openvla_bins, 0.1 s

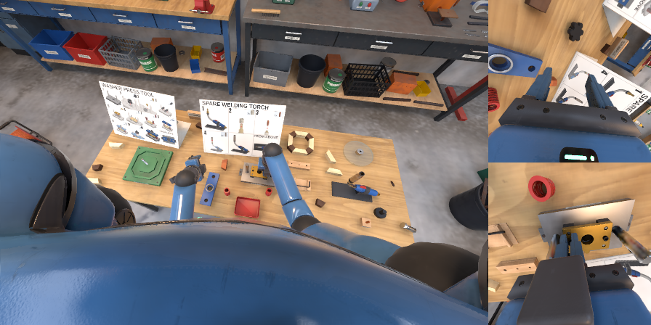R 113 54 929, 0 43 90, -99 -12 6, 9. L -213 9 869, -2 -24 97, -19 -95 -24, 65. Base. Camera 923, 0 -44 -90

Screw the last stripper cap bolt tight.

127 128 128 128 148 170 0 128 128 128 128 128 128 176 128 128 128
